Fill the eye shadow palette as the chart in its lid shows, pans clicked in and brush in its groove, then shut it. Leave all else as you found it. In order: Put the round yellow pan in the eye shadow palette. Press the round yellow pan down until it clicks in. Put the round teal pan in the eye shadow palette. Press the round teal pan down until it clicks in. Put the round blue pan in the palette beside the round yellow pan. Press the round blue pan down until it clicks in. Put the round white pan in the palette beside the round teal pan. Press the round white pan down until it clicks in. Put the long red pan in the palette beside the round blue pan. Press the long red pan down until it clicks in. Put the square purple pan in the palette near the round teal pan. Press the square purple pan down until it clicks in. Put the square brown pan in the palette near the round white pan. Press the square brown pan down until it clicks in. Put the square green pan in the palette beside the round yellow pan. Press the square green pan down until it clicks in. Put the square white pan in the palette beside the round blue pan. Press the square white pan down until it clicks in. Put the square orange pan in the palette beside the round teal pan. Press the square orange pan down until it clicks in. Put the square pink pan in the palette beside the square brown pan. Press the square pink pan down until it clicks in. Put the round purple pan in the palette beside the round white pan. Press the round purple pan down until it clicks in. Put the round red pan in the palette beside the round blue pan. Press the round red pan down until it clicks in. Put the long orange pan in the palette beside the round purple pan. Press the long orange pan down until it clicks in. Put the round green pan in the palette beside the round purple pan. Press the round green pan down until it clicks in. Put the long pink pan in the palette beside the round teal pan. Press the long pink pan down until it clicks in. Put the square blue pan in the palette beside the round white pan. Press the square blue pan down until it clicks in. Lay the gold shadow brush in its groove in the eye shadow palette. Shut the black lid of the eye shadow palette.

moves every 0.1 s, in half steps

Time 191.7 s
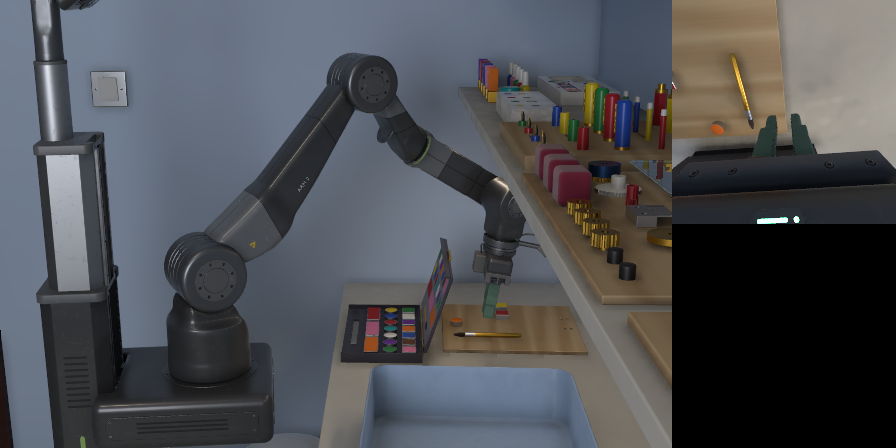C515 R574663692486599503491502400017e510545672

R546530584
R540534575498500500500
R523538548498500500500
R508538519
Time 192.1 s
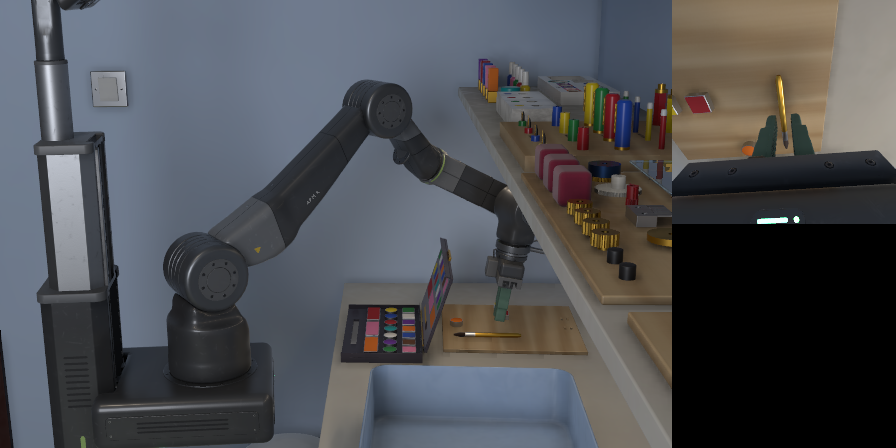C515 R581671706484599501491499400017e518558682

R500522502
hold
hold
R500498498
R500502498
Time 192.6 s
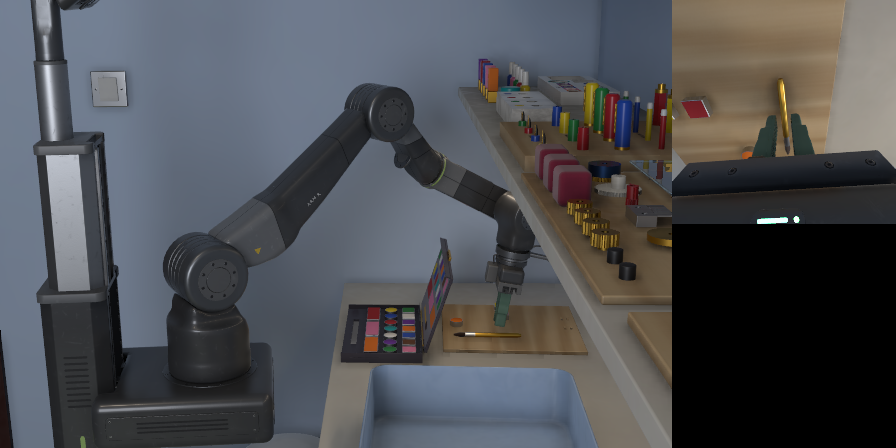C515 R581673706485599501491500400017e519560683

R500512498
R498524498
R498526498
R498520498
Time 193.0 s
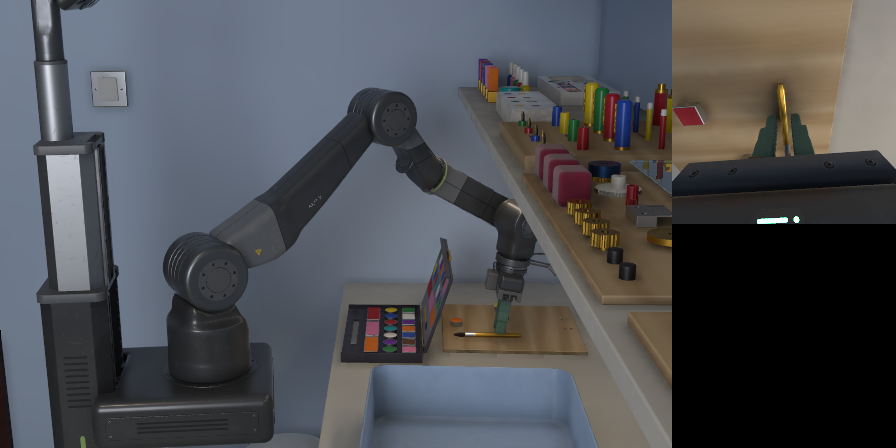C515 R581678706485599501491500400017e520562684

R500514498
R500508498
hold
hold
